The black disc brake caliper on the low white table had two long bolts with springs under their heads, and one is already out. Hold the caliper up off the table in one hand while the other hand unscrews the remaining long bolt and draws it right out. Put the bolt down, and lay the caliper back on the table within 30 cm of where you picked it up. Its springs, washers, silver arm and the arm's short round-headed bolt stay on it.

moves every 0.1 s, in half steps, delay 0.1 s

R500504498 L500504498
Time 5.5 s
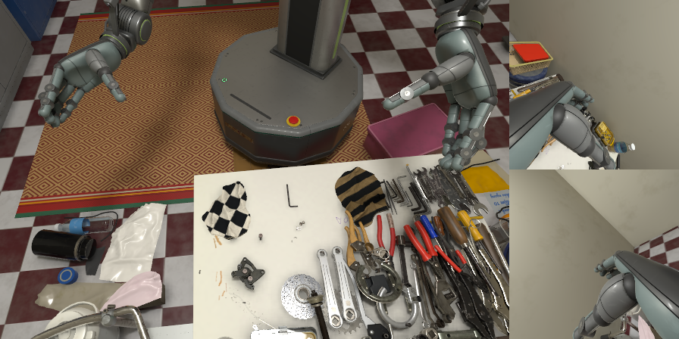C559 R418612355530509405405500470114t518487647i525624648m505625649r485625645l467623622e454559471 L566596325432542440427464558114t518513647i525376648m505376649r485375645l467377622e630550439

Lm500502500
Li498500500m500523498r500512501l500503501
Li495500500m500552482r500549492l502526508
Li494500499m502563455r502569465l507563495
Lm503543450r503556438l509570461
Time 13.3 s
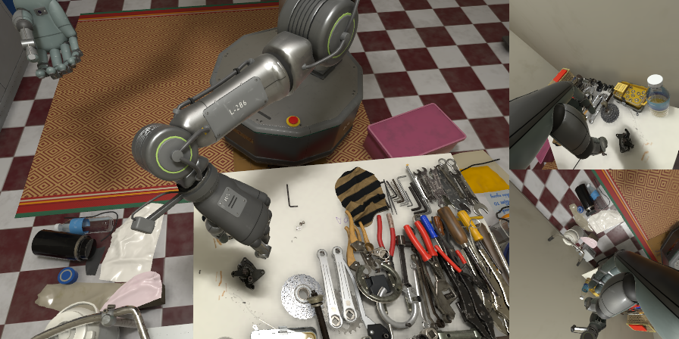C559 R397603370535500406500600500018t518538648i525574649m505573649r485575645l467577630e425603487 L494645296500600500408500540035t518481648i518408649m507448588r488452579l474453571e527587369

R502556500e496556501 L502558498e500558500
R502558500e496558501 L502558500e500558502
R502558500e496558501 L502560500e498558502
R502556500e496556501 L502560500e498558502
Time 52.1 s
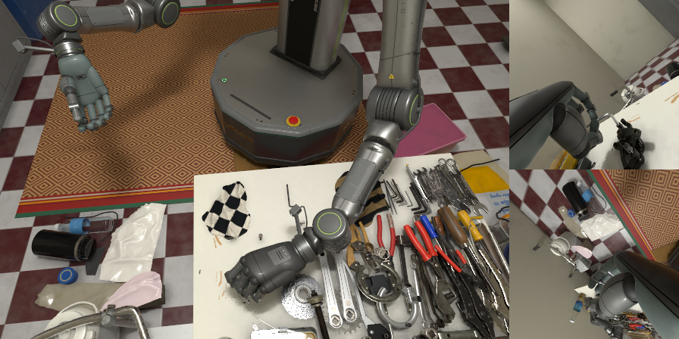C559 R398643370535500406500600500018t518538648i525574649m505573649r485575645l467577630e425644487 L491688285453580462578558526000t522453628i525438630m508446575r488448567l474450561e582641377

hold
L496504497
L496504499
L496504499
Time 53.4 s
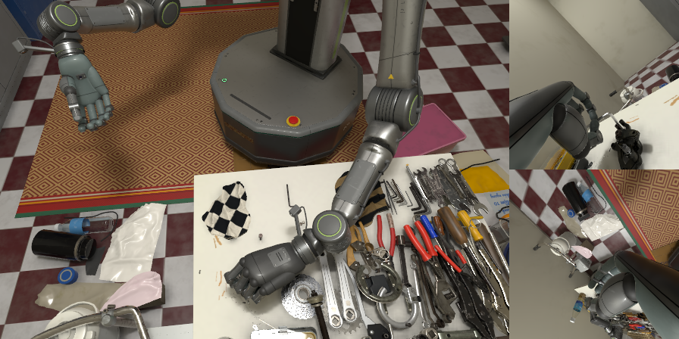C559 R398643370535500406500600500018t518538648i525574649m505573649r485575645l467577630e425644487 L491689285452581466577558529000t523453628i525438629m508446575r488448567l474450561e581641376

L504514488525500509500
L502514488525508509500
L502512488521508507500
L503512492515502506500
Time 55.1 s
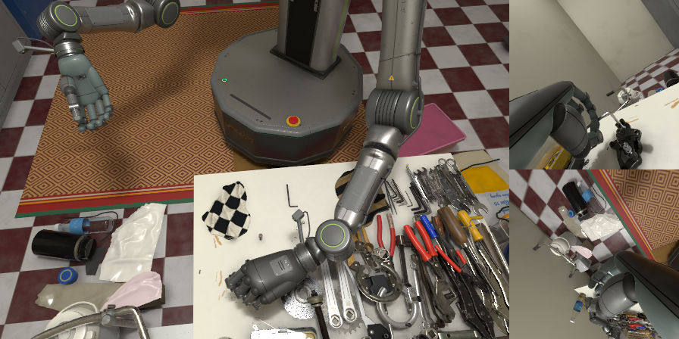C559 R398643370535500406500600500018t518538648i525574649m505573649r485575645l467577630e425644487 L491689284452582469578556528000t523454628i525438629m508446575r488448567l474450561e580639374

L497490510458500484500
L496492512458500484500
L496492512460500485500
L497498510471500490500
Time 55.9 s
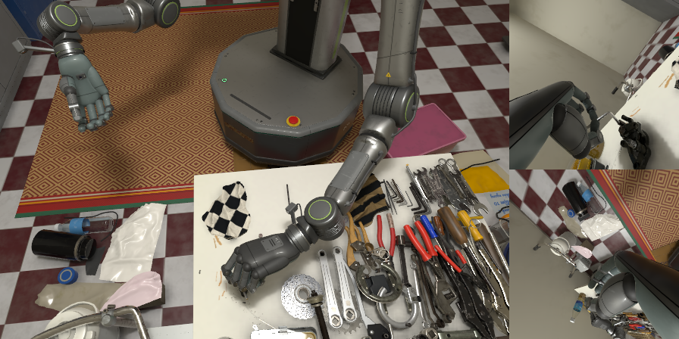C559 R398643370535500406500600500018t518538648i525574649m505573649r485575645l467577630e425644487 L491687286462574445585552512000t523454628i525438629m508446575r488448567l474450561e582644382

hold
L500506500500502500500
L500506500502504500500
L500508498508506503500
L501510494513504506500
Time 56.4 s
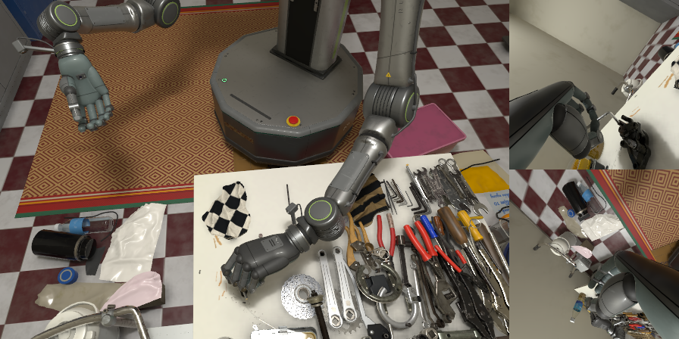C559 R398642370535500406500600500018t518538648i525574649m505573649r485575645l467577630e425644487 L491687286461575446585552511000t523454628i525438629m508446575r488448567l474450561e581643381

L503510490521502509500
L504512488527502510500
L504514488529502510500
L504514486529500510500
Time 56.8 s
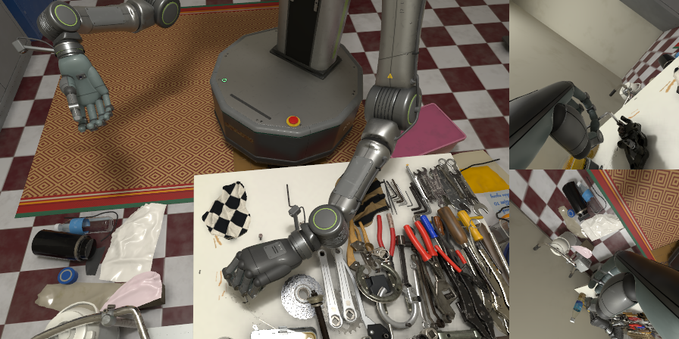C559 R398643370535500406500600500018t518538648i525574649m505573649r485575645l467577630e425644487 L491688285457578455582554516000t523453628i525438629m508446575r488448567l474450561e581642378

L506514489529498510500
L506514489527498510500
L503514490521502507500
L501512492515504506500
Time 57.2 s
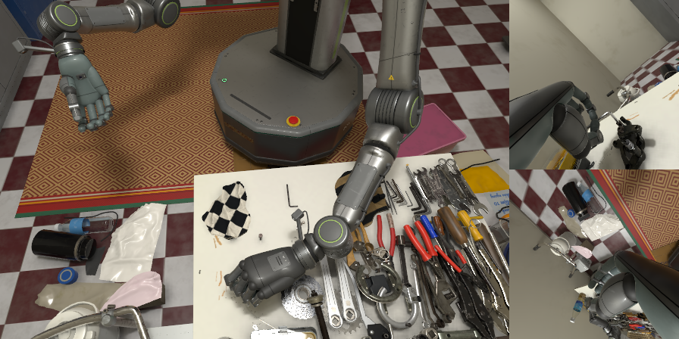C559 R398643370535500406500600500018t518538648i525574649m505573649r485575645l467577630e425644487 L491690284452582468579556525000t523454628i525438629m508446575r488448567l474450561e580639373

L501508496508498503500
L504506501502492500500
L504506501
L502506500498498500500
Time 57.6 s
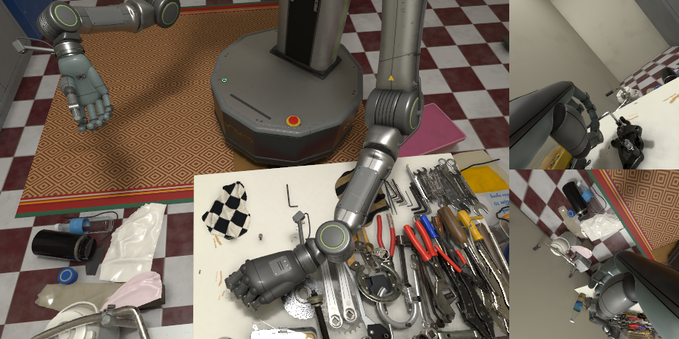C559 R398643370535500406500600500018t518538648i525574649m505573649r485575645l467577630e425644487 L492690284452583470578556528000t523454628i525438629m508446575r488448567l474450561e579639372

hold
hold
L500504498500502500500
hold
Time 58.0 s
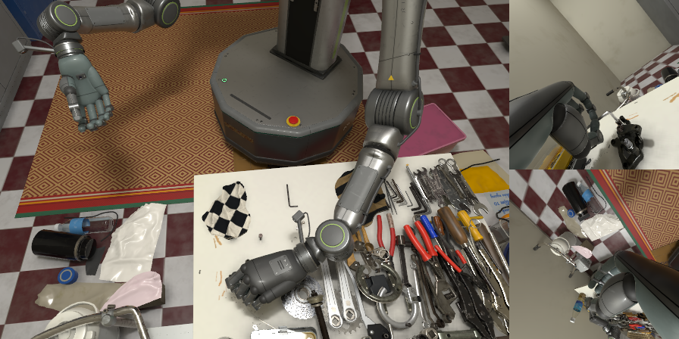C559 R398643370535500406500600500018t518538648i525574649m505573649r485575645l467577630e425644487 L492691284452582470578556528000t523454628i525438629m508446575r488448567l474450561e579639372

hold
hold
L498504500498504500500
hold
L500508498500500500500
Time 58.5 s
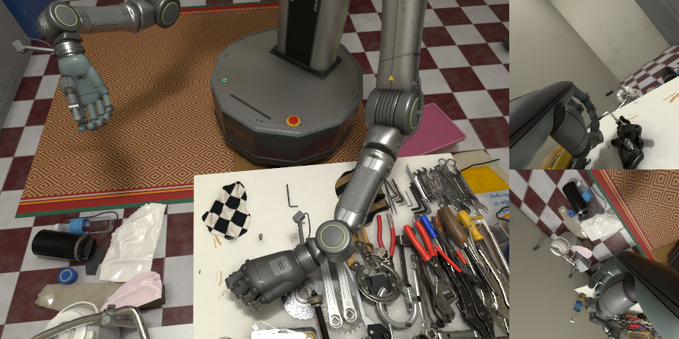C559 R398643370535500406500600500018t518538648i525574649m505573649r485575645l467577630e425644487 L491691284452582471579556527000t523454628i525438629m508446575r488448567l474450561e579638372

L502510498502496502500
L500508498500498500500
L500508500496502499500
hold
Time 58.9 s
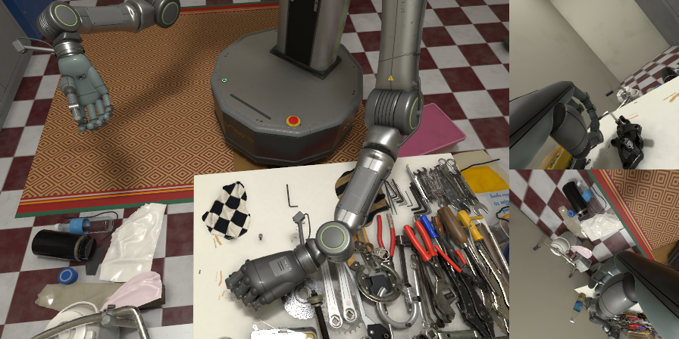C559 R398643370535500406500600500018t518538648i525574649m505573649r485575645l467577630e425644487 L491691283451582471578556527000t524454628i525438629m508446575r488448567l474450561e579638372

L500508502496500499500
L500506502498498500500
hold
L500506500
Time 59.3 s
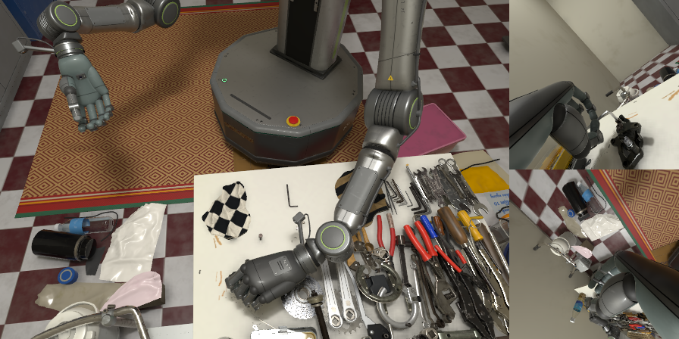C559 R398643370535500406500600500018t518538648i525574649m505573649r485575645l467577630e425644487 L491691284452582469579556526000t524454628i525438629m508446575r488448567l474450561e579638372

hold
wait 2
L500504500t501495498i500506496
L500500500t500499500i500501500
L506486503t500501500i500499500
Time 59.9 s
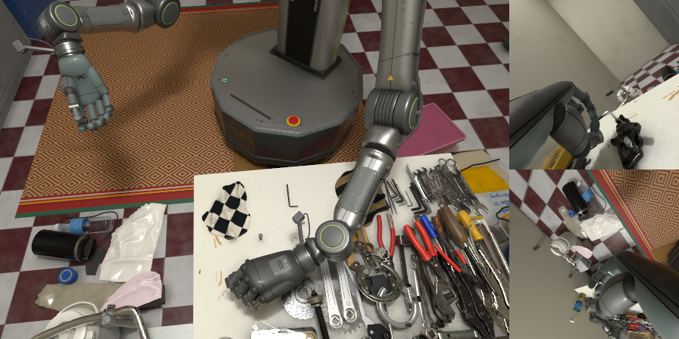C559 R398643370535500406500600500018t518538648i525574649m505573649r485575645l467577630e425644487 L491691284452582469579556526000t524454628i525438629m508446575r488448567l474450561e579639372

L509468505
L511440508t500501499i500499500
L509420505t500501499i500498500
L508434503t499505500i499493500m500501504r500502503l501502502
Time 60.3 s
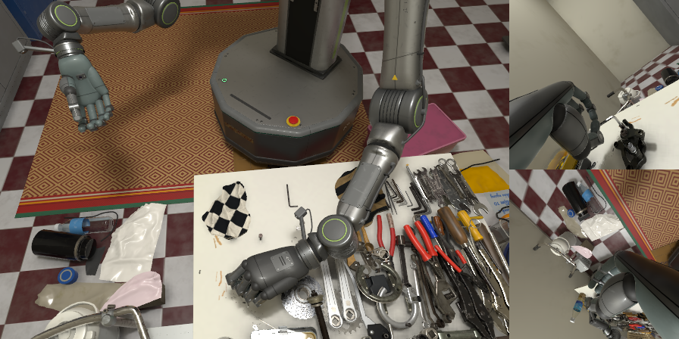C559 R398643370535500406500600500018t518538648i525574649m505573649r485575645l467577630e425644487 L492685285452582469579556526000t524455628i525437630m508446575r488448567l474450561e582639373

Lt498508500i498490500m500502508l500501504
L502486500t498511501i498489500m499502509r500502508l501503505
Lt498507500i497492500m499500507r500500505l501501506
Lt499502500m500500505r500501503
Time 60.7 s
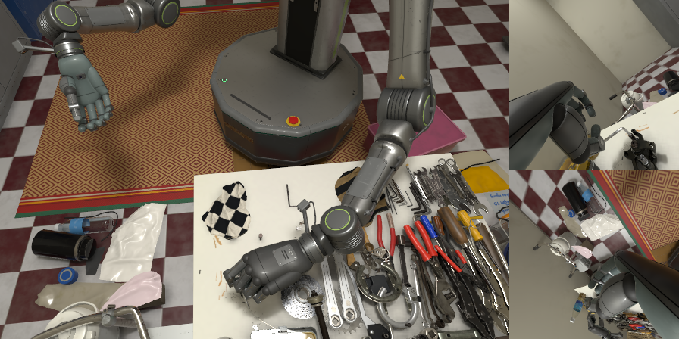C559 R398643370535500406500600500018t518538648i525574649m505573649r485575645l467577630e425644487 L493678285452582469579556526012t521466628i523424630m507448584r488451574l474454566e587638373

Lr500500502l500499503
Lm500500502r500500502l500500502
Lt500503505i498495507r500500502
Lt500516516i497481517r500501502
Lt499532520i497465518
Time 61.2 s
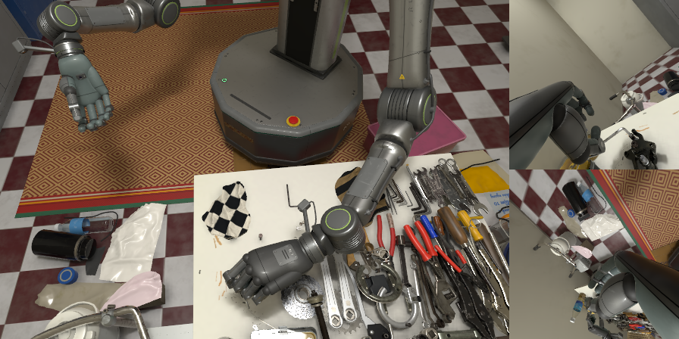C559 R398643370535500406500600500018t518538648i525574649m505573649r485575645l467577630e425644487 L493678285452582469579556526014t521466629i521421632m507448588r488451576l474453570e587638374

Lt500535513i499466509r500501502l501500501
Lt498529502i500476500
Lt498516498r500500501
hold
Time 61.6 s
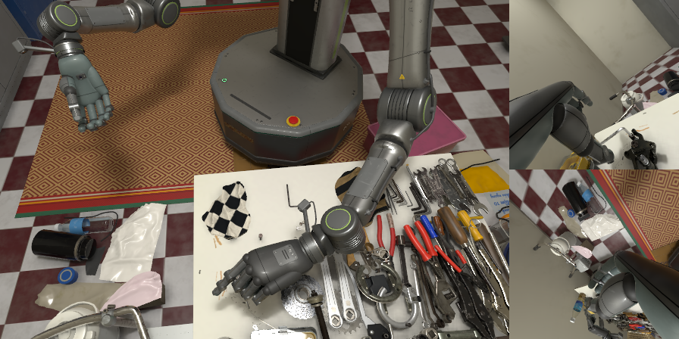C559 R398643370535500406500600500018t518538648i525574649m505573649r485575645l467577630e425644487 L493678285452582469579556526078t519508648i518377648m507448588r488452579l475453571e587638374

hold
L500504500502498498500t499497501i500504501
L500506502507490495500t499493501i500508502
L497508504513480492500t500490501i500510501
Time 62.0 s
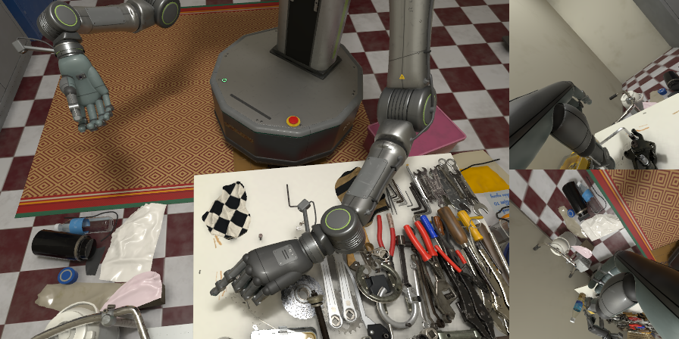C559 R398643370535500406500600500018t518538648i525574649m505573649r485575645l467577630e425644487 L493678285453582469579555527080t518511647i518379648m507448588r488452579l475453571e587638373

L496508503517472490500t500489500i500511500
L496508503520466488500i500510500
L494508503522464487500i500510500
L494508503522462487500t500498499i500510500
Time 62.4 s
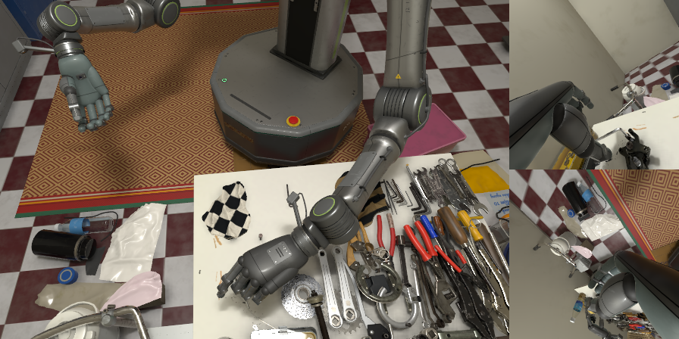C559 R398643370535500406500600500018t518538648i525574649m505573649r485575645l467577630e425644487 L493679286462588471577548543060t518498649i518393649m507448588r488452579l475453571e585640376

L496508501522460485500t500495500i500510500
L496508501522458485500t500491500i500510500
L496508499524458485500t500490500i500511500
L496510501524458485500t500489500i500511500
